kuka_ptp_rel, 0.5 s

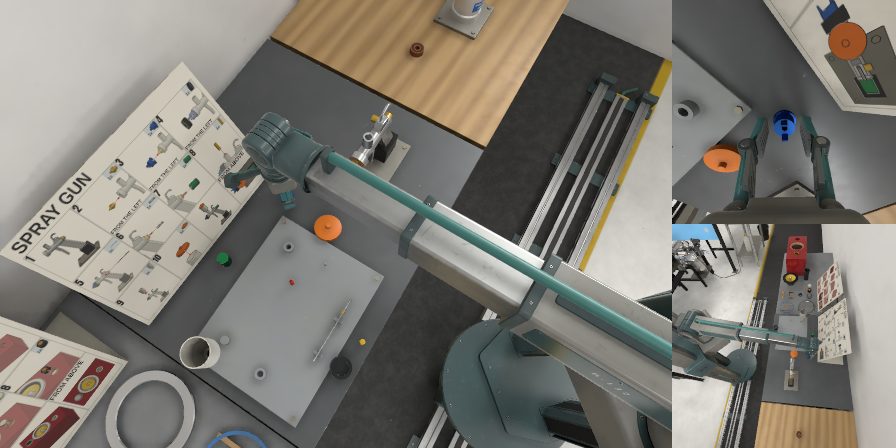R joints 51 83 152 157 0 -83 127, 532 -592 19, 0 0 -100, 3 -100 0, 41. Torso joints 655. Base. Camera 518 -224 856, -8 -31 -95, -96 26 0

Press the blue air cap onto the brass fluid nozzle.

PTP_REL {A1 0.11, A2 -0.08, A3 0.9, A4 0.8, A5 0.37, A6 -0.29, A7 -0.17}
GRIP(0.8)
